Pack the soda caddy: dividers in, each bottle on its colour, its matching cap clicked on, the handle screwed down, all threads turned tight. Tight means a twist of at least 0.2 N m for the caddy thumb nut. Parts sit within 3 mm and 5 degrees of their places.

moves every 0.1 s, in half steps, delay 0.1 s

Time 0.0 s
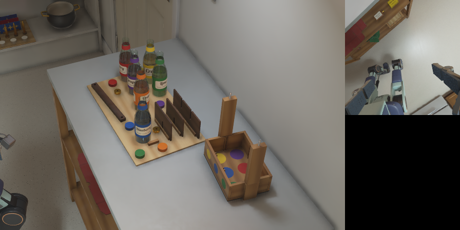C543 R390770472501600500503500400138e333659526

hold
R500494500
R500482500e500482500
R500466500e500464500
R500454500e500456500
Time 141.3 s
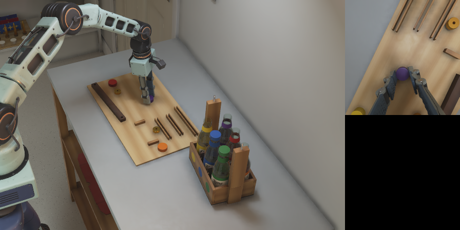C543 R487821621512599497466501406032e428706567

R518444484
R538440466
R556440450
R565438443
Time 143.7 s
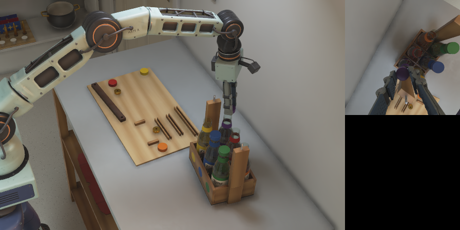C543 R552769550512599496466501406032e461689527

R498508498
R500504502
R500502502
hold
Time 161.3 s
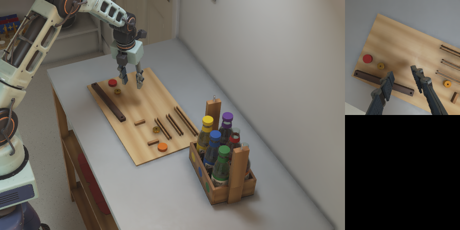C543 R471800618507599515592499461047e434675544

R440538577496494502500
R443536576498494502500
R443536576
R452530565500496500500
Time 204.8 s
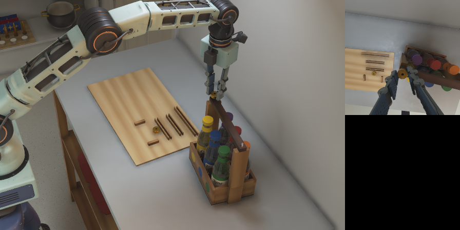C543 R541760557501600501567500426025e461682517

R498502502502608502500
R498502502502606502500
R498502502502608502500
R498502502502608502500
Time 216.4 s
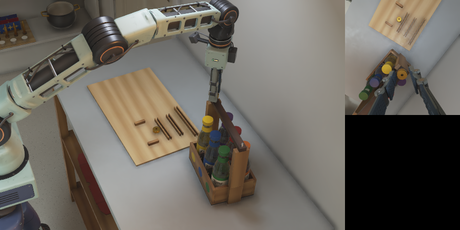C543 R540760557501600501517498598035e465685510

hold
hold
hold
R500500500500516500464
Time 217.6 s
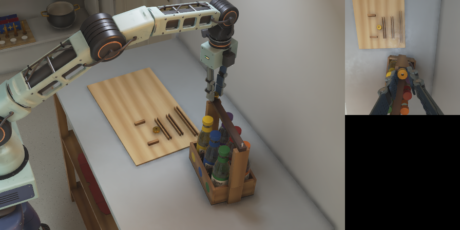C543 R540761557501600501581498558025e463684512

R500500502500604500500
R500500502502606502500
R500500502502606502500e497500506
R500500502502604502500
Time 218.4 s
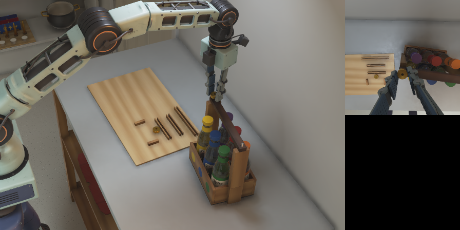C543 R540761557501600501558500419025e461683518

R500498502502602500500
R500498502500604500500
R500498502502604500500
R500498502502604500500
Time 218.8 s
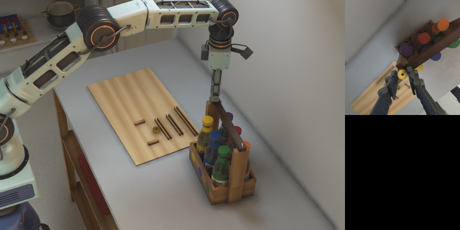C543 R540761557501600501485501401025e460683521

R500498502502604500500
R500498502502604500500
R500498502502604500500
R500498502502606500500
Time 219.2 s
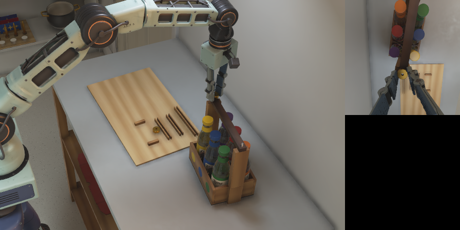C543 R540761557501600501420502440025e458683524

R500498502502604502500
R500498502502604502500
R500498502500604500500
R500498502500604500500
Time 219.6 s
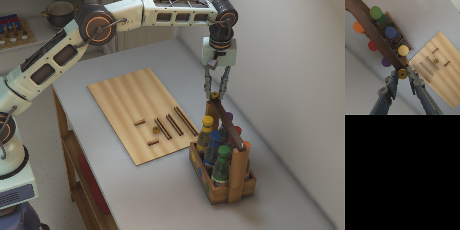C543 R540761557501600502401501514025e457683527

R500498502500598502500
R500498502500562500500
R500498502500522500500
hold
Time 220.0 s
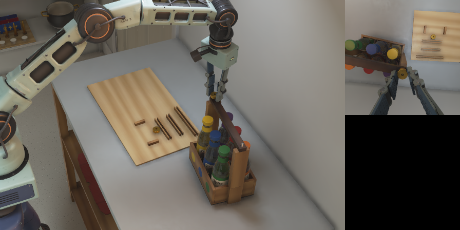C543 R540761557501600501430500571025e456684530

hold
R500498502500482500510
R500498502500462500500
R500498502500432500500
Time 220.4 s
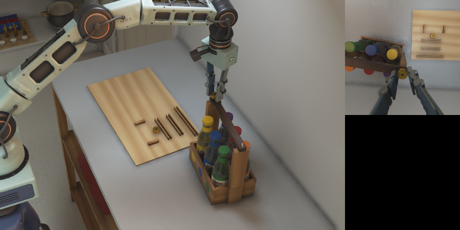C543 R540761557501600501428500570025e456685530

R498500498500408498500
R500502496500398498500
R500500498500396500500
R500500500500396500500
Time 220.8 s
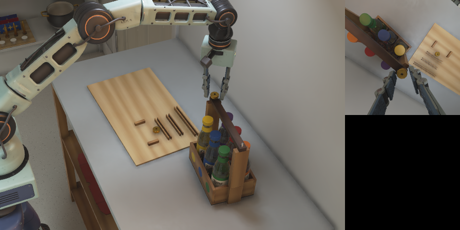C543 R540761557501600502401501515036e457683527

R500500498500396500500
R500498500498396498500
R500500500498396498500
R500502500500396500500
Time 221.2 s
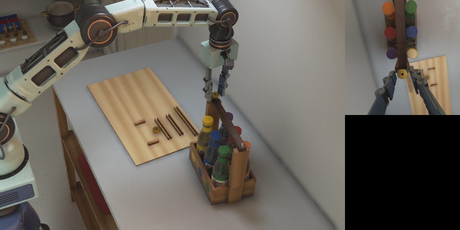C543 R540761557501600502419502441036e458683524

R500502498500396500500
R500500500500396500500
R500498502498396500500
R500500500498396500500
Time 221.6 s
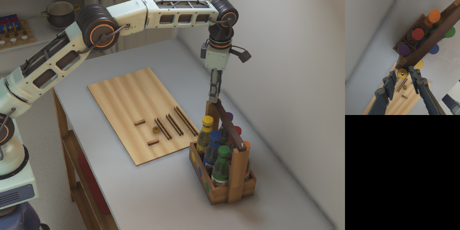C543 R540761557501600502484502401036e460682521

R500502500500396500500
R498500500500396500500
R500500500500398498500
R500500500500396498500
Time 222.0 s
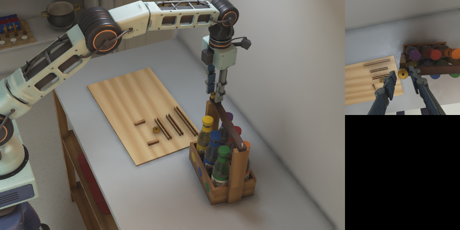C543 R540761557501600501558501419036e461683518

R500500500500396500500
R500500500500394500500
R500500500498396500500
R500500500498396498500
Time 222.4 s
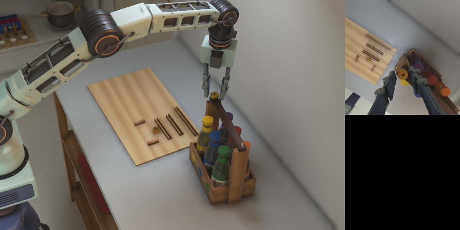C543 R540761557501600502599500484036e462683515

R500500500500396498500
R500500500500398500500
R500500500500396500500
R500500500500396500500
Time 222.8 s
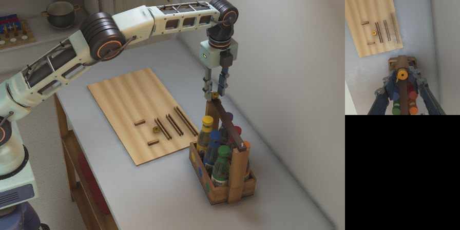C543 R540761557501600501581498558036e464684512

R500500500500396498500
R500500500500396498500
R500500502498404500500
R500500500498440500500
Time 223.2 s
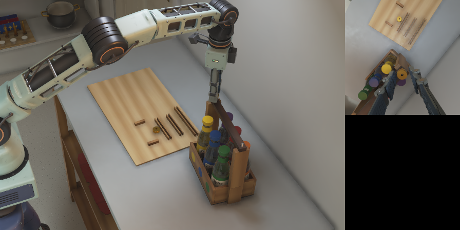C543 R540761557501600502516498599036e465684509

hold
hold
hold
R500500500502516500464
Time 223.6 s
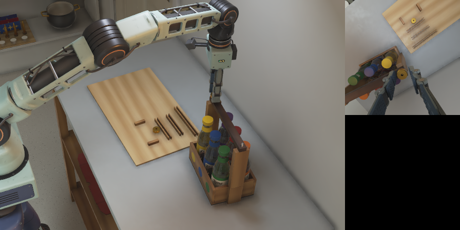C543 R540761557501600501490499599036e466685508

R500500500502536500500
R500500500500566500500
R500500504500590502500
R500500502500602502500
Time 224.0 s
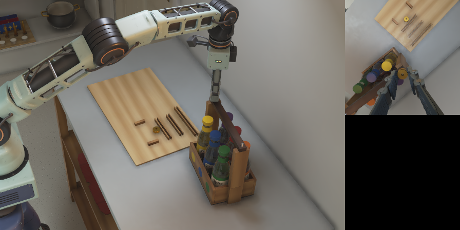C543 R540761557501600501517498599026e465684509

R500500502500604500500
R500500502500606500500
R500500502500604500500
R500500502502604500500
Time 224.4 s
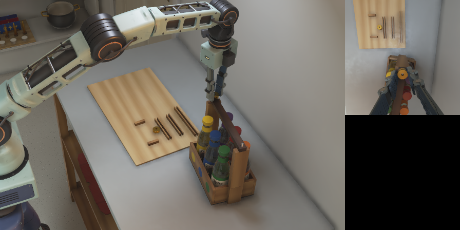C543 R540761557501600501581499559026e464684512

R500500502502604500500
R500500502502606502500
R500500502502604502500
R500500502500604502500
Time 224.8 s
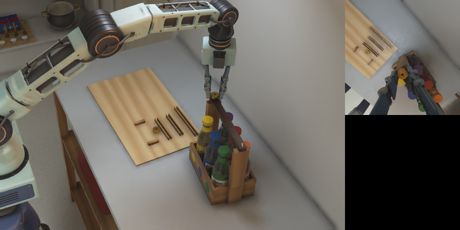C543 R540761557501600501599499484026e462683515

R498500502502604502500
R498500502502604502500
R498500502502604502500
R498500502502604502500
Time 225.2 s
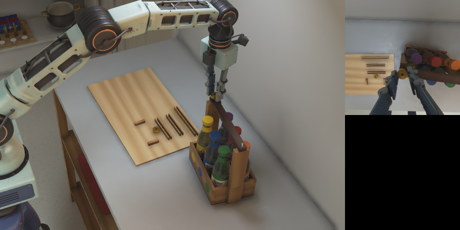C543 R540761557501600501560500420026e461682518

R498500502502604502500
R498500502502604502500
R498500502502604500500
R498500502502604500500
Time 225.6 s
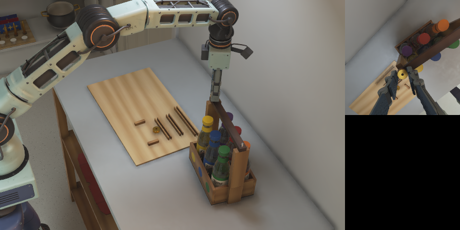C543 R540761557501600501486501401026e459683522

R498500502502602500500
R498500502502604500500
R498500502502604500500
R498500502502606500500
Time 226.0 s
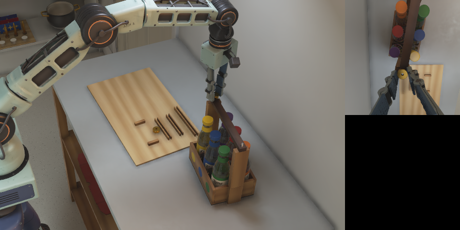C543 R540761557501600501421501439025e458683525

R500500502502604500500
R500500502502604500500
R500500502502604500500
R500500502502604500500
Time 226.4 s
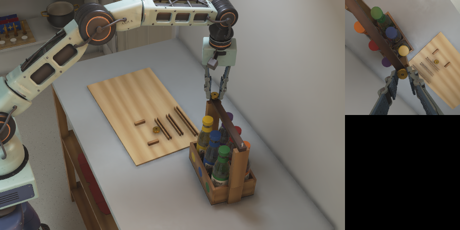C543 R540761557501600501401501513025e457684527

R500500502502596500500
R500500502500560500500
R500500502500522502500
hold
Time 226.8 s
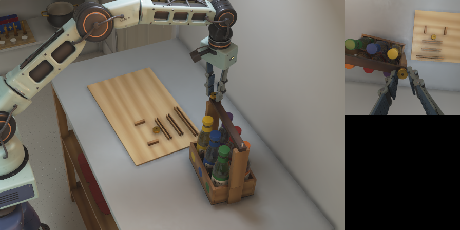C543 R540761557501600501429500570025e456684530

hold
R500500502502482500510
R500500502502462500500
R500500500500434500500
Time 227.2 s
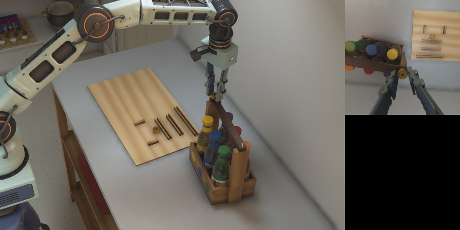C543 R540761557501600501427500569028e456684530

R500502498500410500500
R500500498500398500500
R500500498500396498500
R500500500500396498500
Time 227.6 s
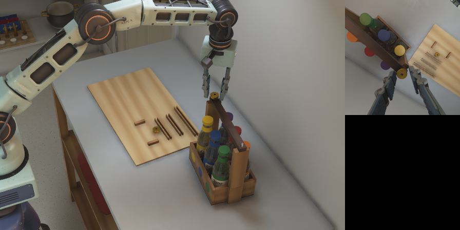C543 R540761557501600501401500514036e457684527

R500500500500396500500
R500500500500396500500
R500500498498396498500
R500498500500396498500
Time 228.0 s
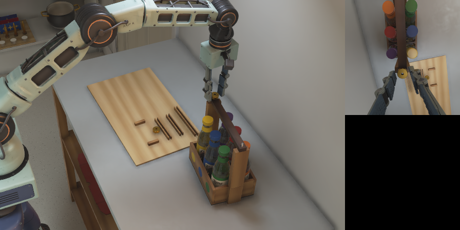C543 R540761557501600502420501441036e458683524

R500500500500396500500
R500502500498396500500
R500502500498398500500
R500500502500396500500
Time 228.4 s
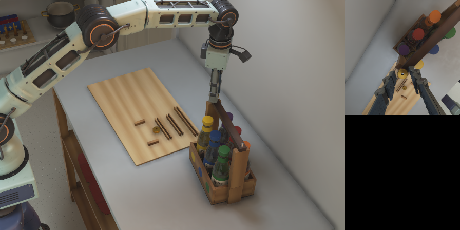C543 R540761557501600501485501401036e459683521

R500500500500396500500
R500500500500396498500
R500500500500396498500
R500500500500396500500
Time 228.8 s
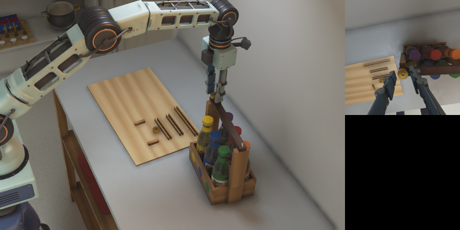C543 R540761557501600501559501419036e461682518

R500500500498396500500
R500500500498398500500
R500500500500396500500
R500500500500396500500
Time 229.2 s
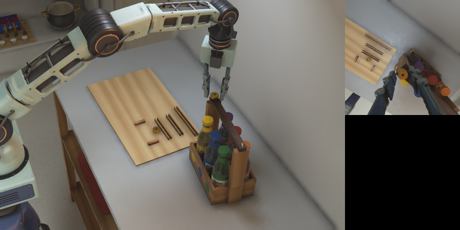C543 R540761557501600501599499483036e462683515

R500500500500396498500
R500500500500396498500
R500500500500396500500
R500500500500396500500
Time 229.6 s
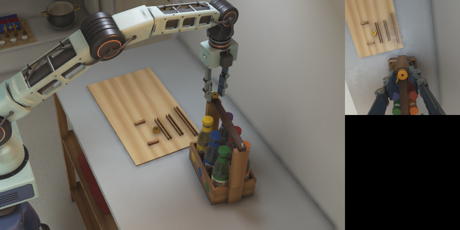C543 R540761557501600501582498558036e464683512

R500500500500396498500
R500500500500396498500
R500500500498402500500
R500502500498440500500
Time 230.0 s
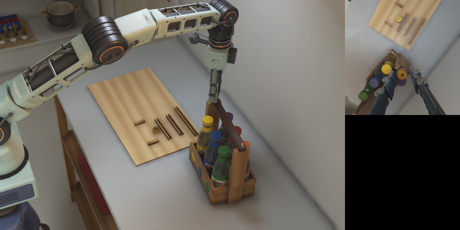C543 R540761557501600502517498598036e465684509

R500500500500478500500
hold
hold
R500500500500518500464
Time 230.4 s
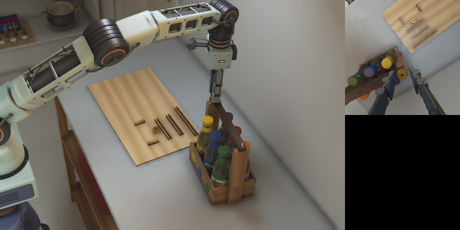C543 R540761557501600501490499599036e466685509

R500500500500538500500
R500500502500566500500
R500500502502590500500
R500500502502600500500
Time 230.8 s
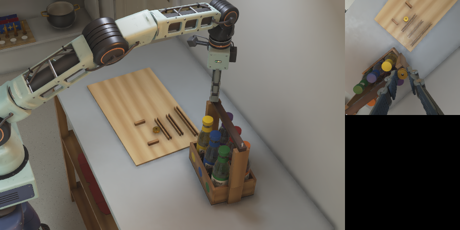C543 R540761557501600501518499598026e465685510

R500500502500602500500
R500500502500604500500
R500500502502604502500e497500508
R500500502502604502500
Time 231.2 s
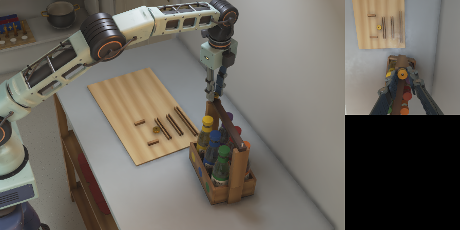C543 R540761557501600501581498558026e463683512

R500500502502604502500
R500500502500604502500
R500500502500604502500
R500500502500604502500
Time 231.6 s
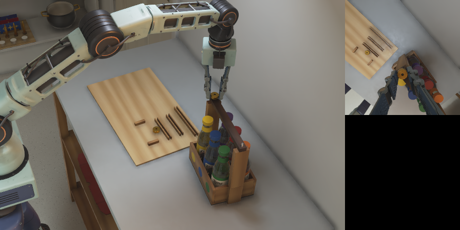C543 R540761557501600501599499484026e462683515

R498500502502604502500
R498500502502604502500
R498500502502604502500
R498500502502604502500
